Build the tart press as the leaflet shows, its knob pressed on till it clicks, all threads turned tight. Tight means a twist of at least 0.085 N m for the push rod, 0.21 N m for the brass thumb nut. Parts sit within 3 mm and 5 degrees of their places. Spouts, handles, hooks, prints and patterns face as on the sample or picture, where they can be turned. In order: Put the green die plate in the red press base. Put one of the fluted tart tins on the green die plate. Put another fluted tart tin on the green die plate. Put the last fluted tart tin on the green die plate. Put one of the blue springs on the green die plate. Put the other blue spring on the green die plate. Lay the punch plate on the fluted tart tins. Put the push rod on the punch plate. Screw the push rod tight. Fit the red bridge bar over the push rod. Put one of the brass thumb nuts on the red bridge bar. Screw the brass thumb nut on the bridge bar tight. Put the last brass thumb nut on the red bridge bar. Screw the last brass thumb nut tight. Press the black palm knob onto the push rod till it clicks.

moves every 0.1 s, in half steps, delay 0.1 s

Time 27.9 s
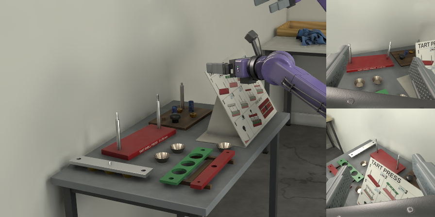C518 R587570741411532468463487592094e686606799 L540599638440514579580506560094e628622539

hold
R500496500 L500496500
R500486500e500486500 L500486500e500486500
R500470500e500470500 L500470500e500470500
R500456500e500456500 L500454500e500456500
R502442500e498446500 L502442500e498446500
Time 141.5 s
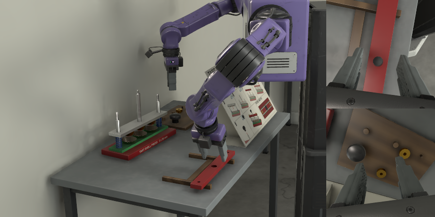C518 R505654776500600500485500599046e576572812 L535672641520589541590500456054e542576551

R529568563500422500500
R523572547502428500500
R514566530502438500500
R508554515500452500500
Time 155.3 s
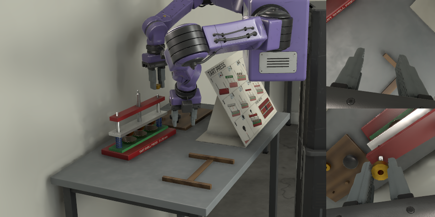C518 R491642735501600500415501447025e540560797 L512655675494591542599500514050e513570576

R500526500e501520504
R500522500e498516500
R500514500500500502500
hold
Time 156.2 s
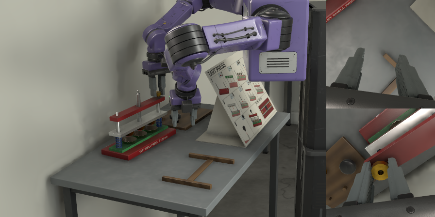C518 R491648735500600500413500451025e540564797 L512655675494591542599500514050e513570576

R500502500500626500500
R500502500500628500500
R500502500500628500500e505522505
R502502500500628500500
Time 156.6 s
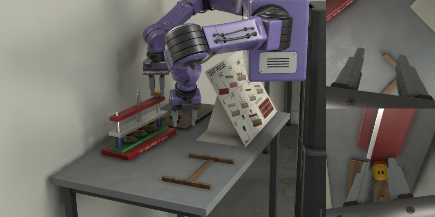C518 R491648735500600500402500521025e540566798 L512655675494591542599500514050e513570576

R502502500500628500500
R502502500500628500500
R502502500500628500500
R502502500500628500500
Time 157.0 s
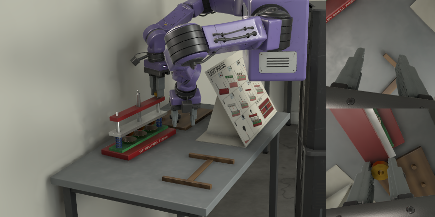C518 R491648735499600500445500583025e541569798 L512656675494591542599500514050e513570576

R502502500500630500500e504524501
R502502500500630500500
R502502500500628500500
R502502500500628500500
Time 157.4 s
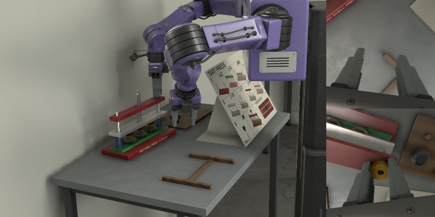C518 R491648735499600500519500598025e542573799 L512655675494591542599500514050e513570576

R502502500500628500500
R502502500500628500500
R502502500500628500500
R502502500500628500500
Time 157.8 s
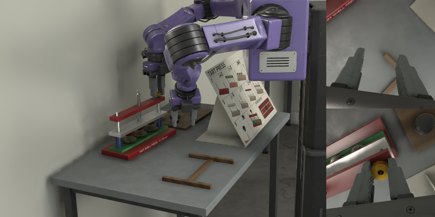C518 R491648735500600501582500557025e542575799 L512656675494591542599500514050e513570576

R502502498500628500500e506524503
R502502498500628500500
R502502498498628500500
R502502498498628500500
